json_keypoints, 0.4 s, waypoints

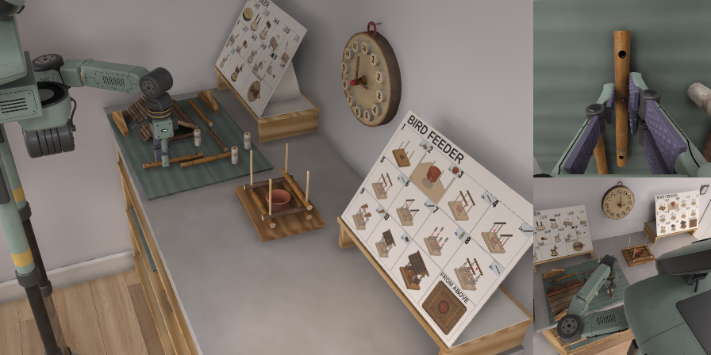R 524 107 28, 0 0 -100, 2 100 0, 14. Base. Camera 233 -1357 982, 32 76 -57, 92 -38 1
{"arm": {"points": [524.0, 107.1, 148.1, 523.3, 89.6, 28.2, 523.8, 123.8, 28.1]}, "base": [0.0, 0.0, 0.000]}

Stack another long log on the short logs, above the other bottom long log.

{"arm": {"points": [536.4, 82.2, 197.1, 537.6, 67.8, 77.2, 534.7, 96.0, 77.1]}, "base": [0.0, 0.1, 0.000]}
